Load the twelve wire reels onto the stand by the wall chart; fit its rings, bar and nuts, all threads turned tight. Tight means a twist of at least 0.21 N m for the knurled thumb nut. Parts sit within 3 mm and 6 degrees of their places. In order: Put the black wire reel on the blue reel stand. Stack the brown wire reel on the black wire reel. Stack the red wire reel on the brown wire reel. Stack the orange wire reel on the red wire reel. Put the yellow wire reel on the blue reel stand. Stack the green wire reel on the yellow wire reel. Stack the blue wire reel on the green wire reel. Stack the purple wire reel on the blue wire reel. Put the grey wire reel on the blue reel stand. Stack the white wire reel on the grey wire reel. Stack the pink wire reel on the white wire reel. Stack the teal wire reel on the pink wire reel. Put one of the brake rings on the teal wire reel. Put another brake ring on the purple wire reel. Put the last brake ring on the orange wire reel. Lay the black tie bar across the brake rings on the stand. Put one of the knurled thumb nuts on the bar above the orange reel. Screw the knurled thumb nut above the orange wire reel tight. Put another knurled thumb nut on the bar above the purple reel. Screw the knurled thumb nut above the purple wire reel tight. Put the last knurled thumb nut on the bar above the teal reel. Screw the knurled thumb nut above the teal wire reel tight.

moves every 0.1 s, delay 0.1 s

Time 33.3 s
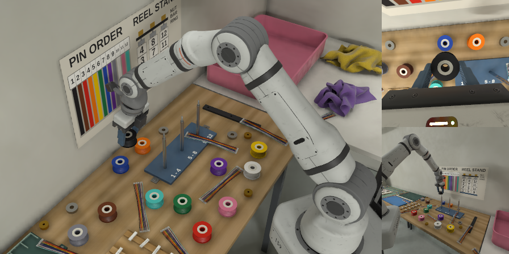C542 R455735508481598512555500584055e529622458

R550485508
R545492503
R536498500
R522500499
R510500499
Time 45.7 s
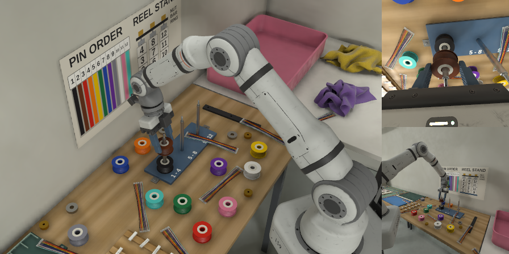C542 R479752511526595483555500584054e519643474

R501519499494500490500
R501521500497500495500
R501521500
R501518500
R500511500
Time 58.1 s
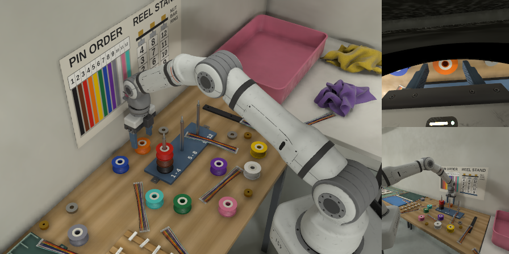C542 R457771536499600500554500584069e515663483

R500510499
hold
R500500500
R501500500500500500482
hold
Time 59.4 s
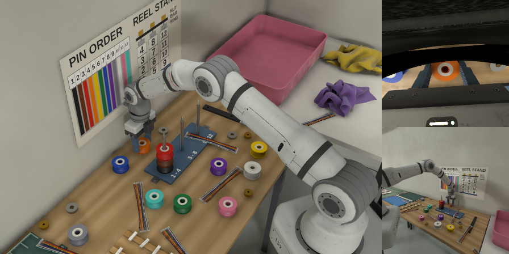C542 R457773536499600500554500584055e515664483

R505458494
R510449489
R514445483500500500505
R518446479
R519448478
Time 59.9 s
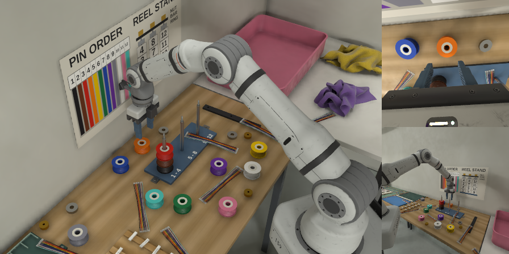C542 R463750530499600501554500584051e522643476

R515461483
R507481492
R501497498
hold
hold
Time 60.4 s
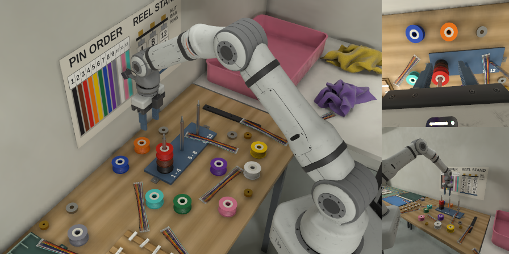C542 R466740525499600501554500584051e526634472

R498506503500500500519
R493516508
R488529514
R484537519
R483542521
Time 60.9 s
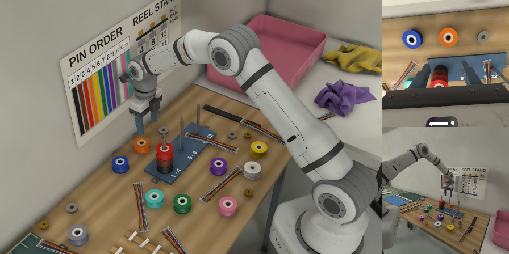C542 R461751531499600500554500584070e521643476

R483542520
R488536514
R494529507
R498517503
R499508501
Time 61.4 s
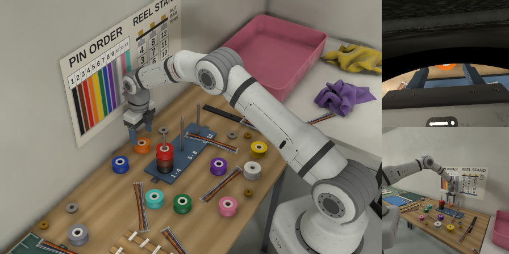C542 R457766536499600500554500584070e516660482

hold
R500500500
hold
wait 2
R500508500
R500516500
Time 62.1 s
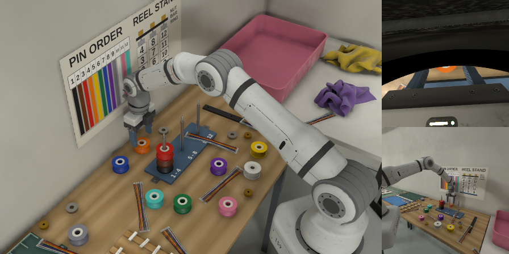C542 R457767536499600501554500584070e516661482

R500521500
R500518500
R501511500
hold
hold
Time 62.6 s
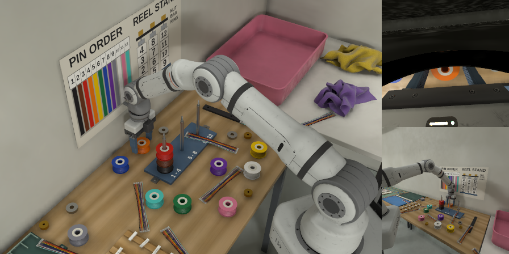C542 R457774536499600501554500584070e515665483

R500500500500500500481
hold
hold
hold
hold
hold
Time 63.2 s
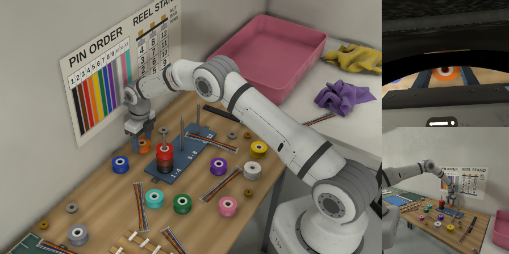C542 R457774536499600500554500584055e515666483

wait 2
R500488499
R502475498
R505458494
R510449489
R515444483
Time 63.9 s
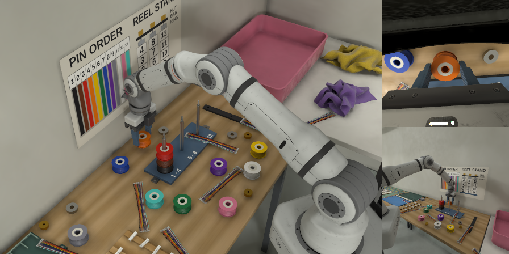C542 R459760534499600501554500584055e518654480

R519445478
R520447477
R520448476
R523453473
R526461469
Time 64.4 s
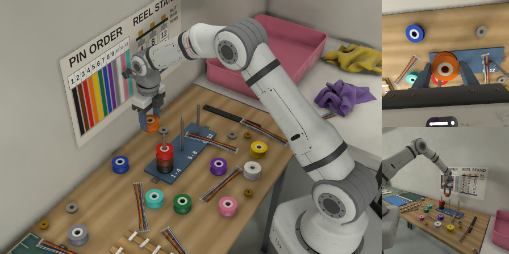C542 R469734522499600501554500584055e529629469

R527479469
R524494472
R516503482
R507502491
R502501498
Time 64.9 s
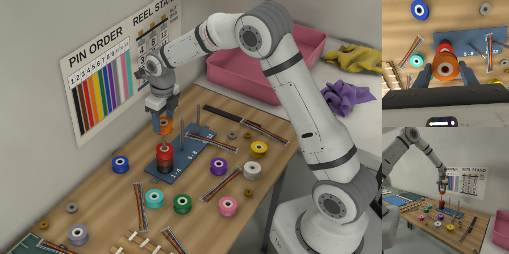C542 R479730511499600501554500584055e536618461

hold
hold
hold
R500507500
R500515500
R500523500
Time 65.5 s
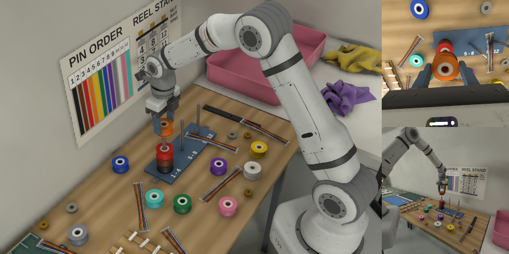C542 R479734511499600500554500584055e535619462

R499526500
R500529500
R500529500
R501525500
R500517500
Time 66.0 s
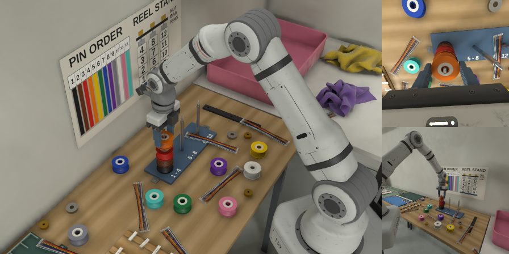C542 R479747511499600500554500584055e530625466

R500509500
hold
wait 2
R500499500500500500515
hold
hold
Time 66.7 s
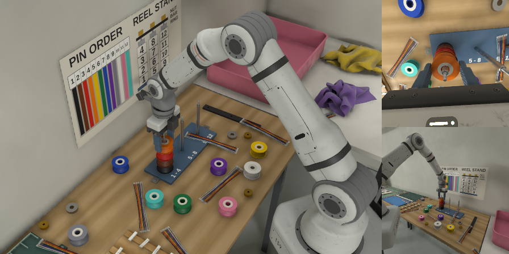C542 R479749511499600501554500584055e530627467

hold
hold
hold
R500495500
R500485500
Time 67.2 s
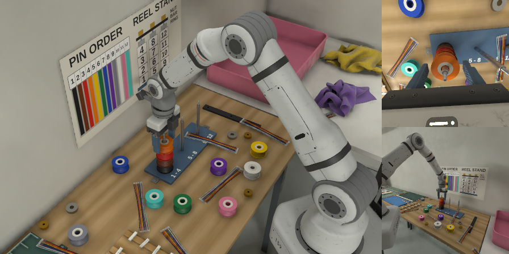C542 R479748511499600500554500584070e530626466

R503473501
R509464502
R521471505
R535489510
R546507513
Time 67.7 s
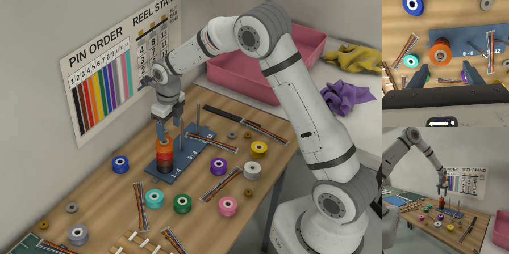C542 R486736513499600501554500584070e538618463

R551516515
R553518514
R553519515
R553519515
R553519515
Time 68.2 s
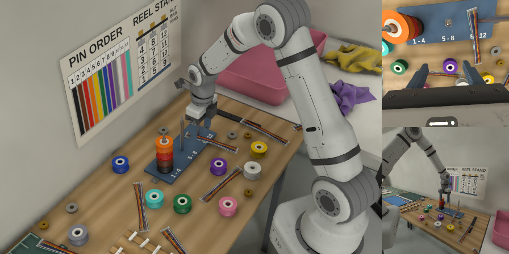C542 R512745520499600501554500584070e548617470

R553519514
R553519515
R553519515
R553519515
R552518514
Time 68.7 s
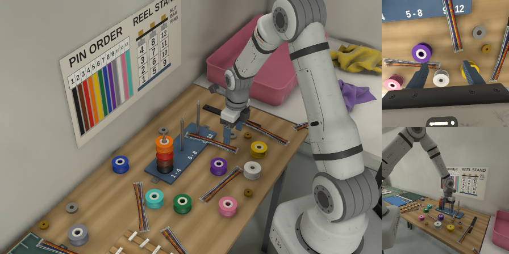C542 R539755528499600501554500584070e559620480

R552518514
R545520512
R531523509
R516521505
R506513503
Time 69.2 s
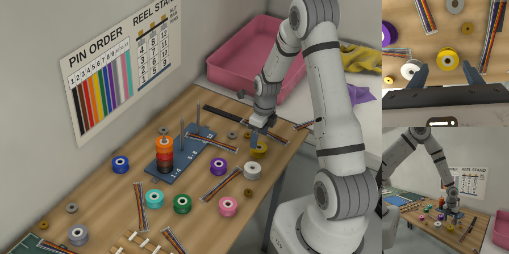C542 R558765533499600501554500584070e568626489

R502505501
R500501500
hold
hold
R500509500
R500517500
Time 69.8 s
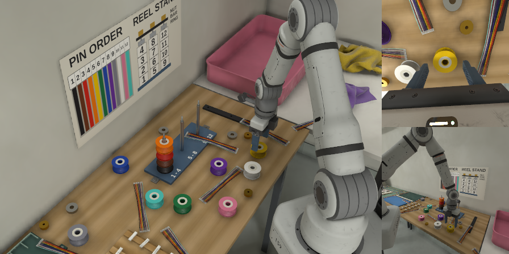C542 R558767533500600501554499584070e568627491

R500521500
R499517500
R500510499
hold
R500500500
